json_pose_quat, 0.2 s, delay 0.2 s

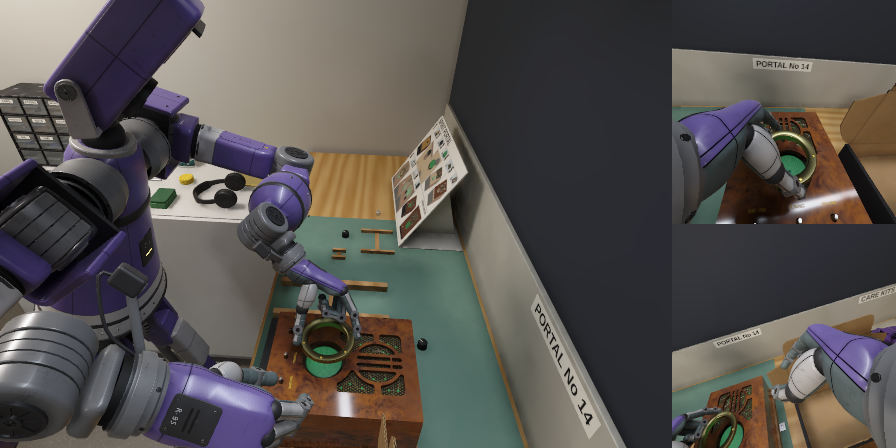R 420 -390 1254, 35 62 -71, 87 -50 -1, 17, tips 15 24 125, 15 69 126, 6 44 74, -10 40 66. L 450 -183 1087, 11 -60 -79, -98 -19 0, 62, tips 15 7 124, 15 -96 125, 7 -45 63, -10 -42 56. Base. Camera 483 -619 1641, -5 81 -58, 100 7 2
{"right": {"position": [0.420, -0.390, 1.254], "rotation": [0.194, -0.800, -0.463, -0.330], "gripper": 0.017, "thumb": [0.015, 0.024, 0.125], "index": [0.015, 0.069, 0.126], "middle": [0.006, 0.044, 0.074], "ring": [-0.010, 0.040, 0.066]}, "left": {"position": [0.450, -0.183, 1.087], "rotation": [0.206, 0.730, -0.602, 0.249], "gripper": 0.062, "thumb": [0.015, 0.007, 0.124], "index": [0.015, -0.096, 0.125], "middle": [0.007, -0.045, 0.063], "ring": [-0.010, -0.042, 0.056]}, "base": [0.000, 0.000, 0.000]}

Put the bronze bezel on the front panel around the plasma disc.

{"left": {"position": [0.442, -0.193, 1.064], "rotation": [0.208, 0.727, -0.606, 0.249], "gripper": 0.047, "thumb": [0.017, -0.017, 0.126], "index": [0.016, -0.073, 0.126], "middle": [0.007, -0.045, 0.062], "ring": [-0.010, -0.043, 0.056]}}
